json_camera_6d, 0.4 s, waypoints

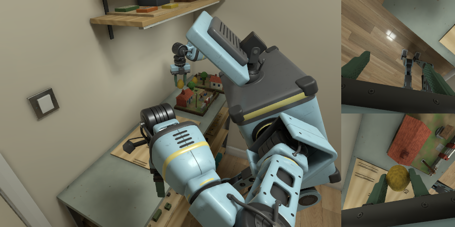R 60 -184 1258, 4 83 56, 98 -15 15, 43. L -21 187 615, 5 83 55, 9 -56 83, 110. Base. Camera 741, -4 -83 -56
{"right": {"position": [0.060, -0.184, 1.258], "rotation": [-0.205, -0.538, 0.817, 0.978, -0.149, 0.147], "gripper": 0.043}, "left": {"position": [-0.021, 0.187, 0.615], "rotation": [-0.995, -0.009, 0.101, 0.089, -0.557, 0.826], "gripper": 0.110}, "base": [0.000, 0.000, 0.000]}

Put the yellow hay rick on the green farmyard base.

{"right": {"position": [0.134, -0.278, 1.354], "rotation": [0.245, -0.551, 0.797, 0.968, 0.102, -0.228], "gripper": 0.030}, "left": {"position": [-0.021, 0.187, 0.615], "rotation": [-0.995, -0.009, 0.101, 0.089, -0.556, 0.826], "gripper": 0.110}, "base": [0.000, 0.000, 0.000]}
